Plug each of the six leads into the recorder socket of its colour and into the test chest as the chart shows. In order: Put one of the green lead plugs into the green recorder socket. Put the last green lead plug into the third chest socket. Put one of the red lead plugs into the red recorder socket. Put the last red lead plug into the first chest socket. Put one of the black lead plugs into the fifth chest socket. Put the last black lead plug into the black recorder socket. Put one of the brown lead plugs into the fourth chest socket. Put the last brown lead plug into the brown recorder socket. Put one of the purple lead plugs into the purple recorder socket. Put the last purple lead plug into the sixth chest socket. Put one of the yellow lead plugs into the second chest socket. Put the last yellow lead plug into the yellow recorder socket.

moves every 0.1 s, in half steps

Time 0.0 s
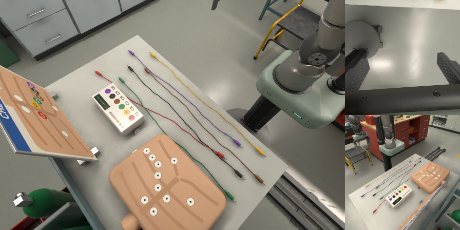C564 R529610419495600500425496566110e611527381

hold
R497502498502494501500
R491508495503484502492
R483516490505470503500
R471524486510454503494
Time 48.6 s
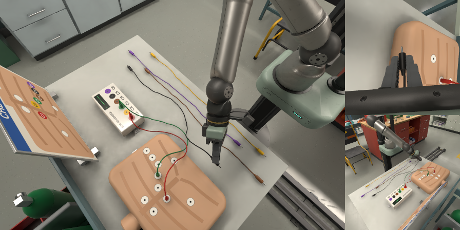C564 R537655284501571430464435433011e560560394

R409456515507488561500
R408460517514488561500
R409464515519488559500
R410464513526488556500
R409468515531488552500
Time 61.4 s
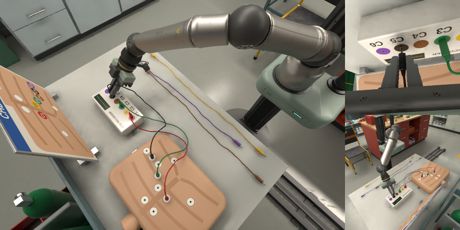C564 R442667357446577466552499414011e548580347

R500518500
R500524500501498498500
R500528500
R501532498502500497500
R501536498
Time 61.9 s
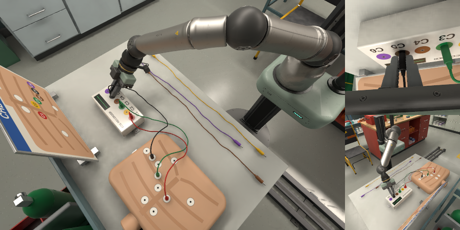C564 R441670357445576466552499415011e547582347

hold
hold
R501514498502500497500
R501502498
R501500498
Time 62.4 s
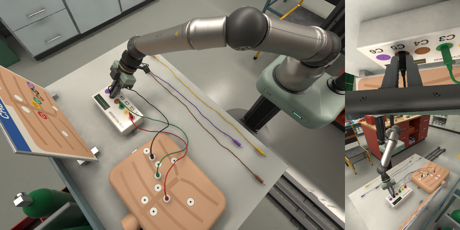C564 R441670357446577466552499415011e547582347

hold
R500498500498500499500
hold
R500500500500500500510
R500500500500500500507
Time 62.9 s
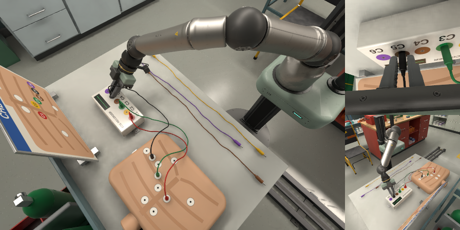C564 R441670357446577466552499415021e547582347

hold
R502500501
hold
hold
hold
R503490502
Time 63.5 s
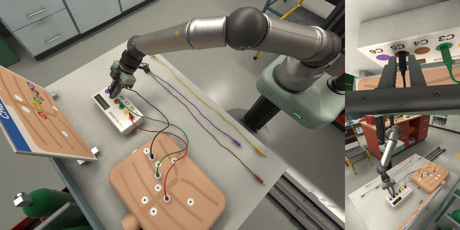C564 R442670357446577466552499415018e547582347

R509478505
R517460510
R526444515498502499500
R540432515494508499500
R553428507491514500504
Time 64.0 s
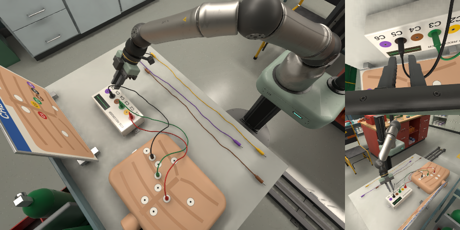C564 R448658360445576466549496413018e553571347

R570436487490518501500
R584448469487520502503e578420475
R595458457486522504500
R592466455485522506500
R557482472489512503500e554448522
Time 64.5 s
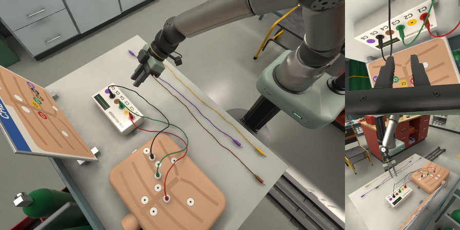C564 R471643352436570468532487406026e575548342

R518496489e518470549
Re502480557
Re501484556
Re500488553
Re501490551
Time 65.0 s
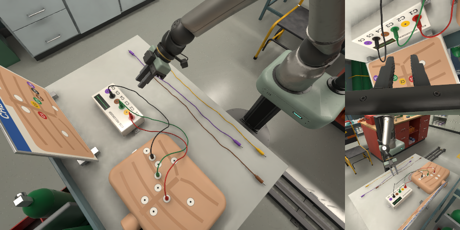C564 R473643351435569468531485406026e578542357

R500500500e500492548
Re500494548
Re500496548
Re500498548
Re498500547
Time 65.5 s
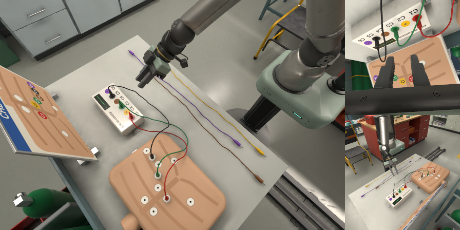C564 R473643351435569468531485406026e578541370

Re498502547
Re498504547
Re498506549
Re499508550
Re498510552
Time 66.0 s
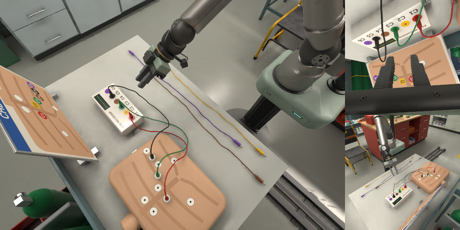C564 R473643351435569468531485406026e577542384

Re497512551
Re497514551
R500500500e497514542
Re500508525
hold
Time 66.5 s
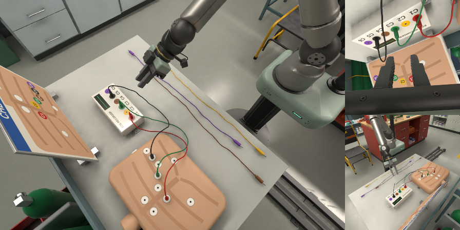C564 R473643351435569468531485406026e577545395

hold
hold
hold
R501500498500502500503
R529498482496506500500e518474455
R566492461489514503500e546446402
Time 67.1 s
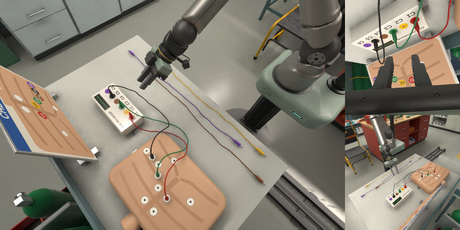C564 R476643349436570467530483406029e577544394

R595488441484522505500e567436370
R612492432479530504500
R615500432471530498500
R603512436463518484500
R593524438457506471500
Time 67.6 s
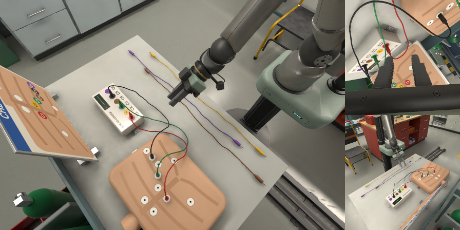C564 R504645331434565462510457410029e591533373

R593524433453502464500
R595524430453500457500
R597524431453498448500
R593522433459498442500
R583518439469498441500
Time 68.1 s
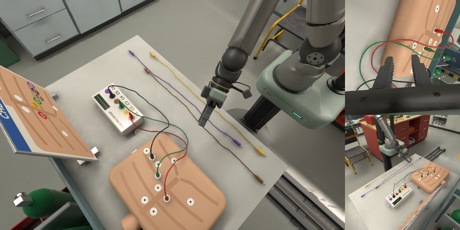C564 R530651312465568435482427434029e586539392

R575518444475496442500
R573522447481498441500
R573528447487498438500
R579538446496498434500
R584548444506498432500
